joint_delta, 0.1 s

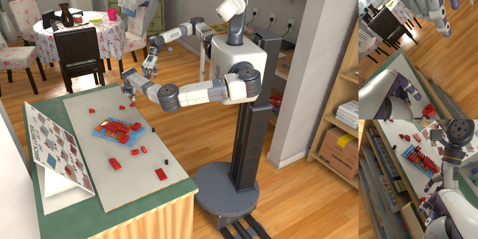R joints 78 95 -83 124 105 -51 -28, 405 -338 126, 0 0 -100, 64 77 0, 37, tips 15 11 125, 15 82 126, 6 43 74, -10 40 66, -21 39 60. L joints 77 -11 -86 56 88 -53 -21, 539 -246 59, 0 0 -100, -13 99 0, 16, tips 15 -25 124, 15 -69 126, 6 -44 74, -10 -40 66, -22 -39 60. Torso joints 663. Base. Camera 582 1146 888, -18 -79 -58, -97 23 -1

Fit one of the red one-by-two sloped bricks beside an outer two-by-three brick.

R500500500499500500500500t500500500m500500499l499501500 L487497499488497508490500t500500500i500500500m500500500r500500500l500500500 B500500500
